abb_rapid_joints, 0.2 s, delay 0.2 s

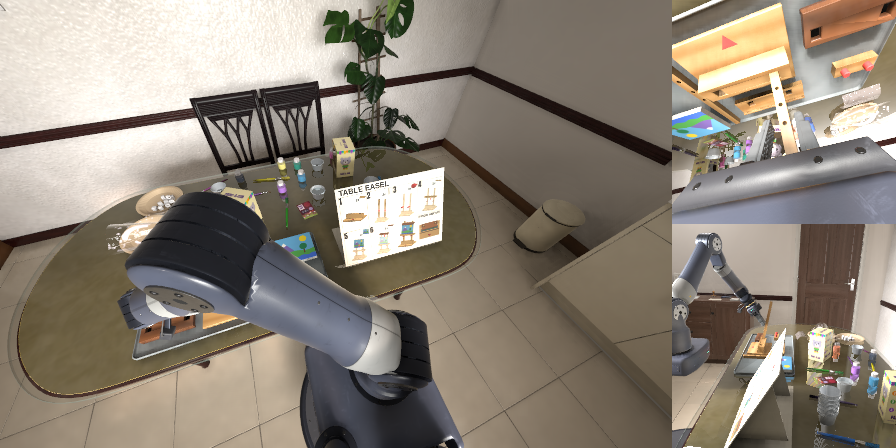R joints -65 46 85 -49 43 -82, 392 438 158, 58 2 -81, -3 100 0, 32. Torso joints 509. Base. Camera 14 133 769, 60 -19 -78, -29 -96 0
MoveAbsJ [-64.9,45.5,84.7,-49.1,43.0,-81.9], vmax, fine, tool0;
g_MoveTo 31.7;
Set_torso [508.8];
Set_base [0.0,0.0,0.0];

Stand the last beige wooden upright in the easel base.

MoveAbsJ [-56.0,37.1,87.3,-15.4,46.1,-115.1], vmax, fine, tool0;
Set_base [0.1,-0.3,0.0];
